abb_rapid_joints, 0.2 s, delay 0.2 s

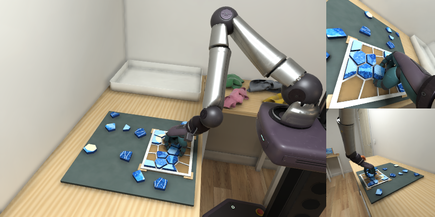R joints 30 63 49 129 50 -65 -43, 447 44 34, 2 -1 -100, 92 -39 2, 28, tips 15 16 124, 15 76 126, 6 43 67, -10 41 60, -21 40 55. Torso joints 723. Base. Camera 401 736 659, 12 -84 -53, -98 -18 5
MoveAbsJ [30.2,62.5,48.9,129.4,49.7,-64.9,-43.3], vmax, fine, tool0;
g_MoveTo 28.1;
Set_thumb [15.1,16.5,124.2];
Set_index [15.1,75.8,125.7];
Set_middle [6.4,43.4,67.3];
Set_ring [-9.9,40.9,59.9];
Set_little [-21.5,40.4,54.7];
Set_torso [722.8];
Set_base [0.0,0.0,0.0];

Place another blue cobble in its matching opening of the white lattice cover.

MoveAbsJ [30.6,61.4,49.5,129.7,50.7,-64.5,-43.8], vmax, fine, tool0;
g_MoveTo 35.8;
Set_thumb [15.1,11.3,124.2];
Set_index [15.2,81.6,125.7];
Set_middle [6.4,43.4,71.8];
Set_ring [-9.9,40.9,61.9];
Set_little [-21.4,40.4,56.7];
Set_base [-0.2,-0.1,0.0];
